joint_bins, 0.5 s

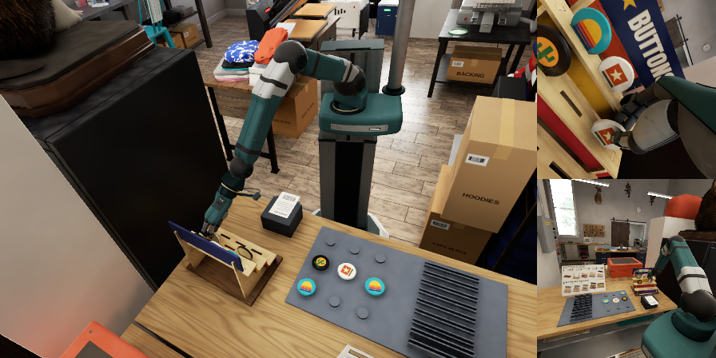R joints 35 50 93 -16 -23, 631 -393 1026, 12 -37 -92, 94 -27 22, 13, tips 15 33 125, 24 61 126, 6 61 126. Torso joints 782. Base. Camera 1194 41 1845, -69 -26 -68, -23 96 -13

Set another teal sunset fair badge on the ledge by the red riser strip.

129 112 140 132 129 34 128 128 128 128 128 128 128 127 128 128 128 128 128
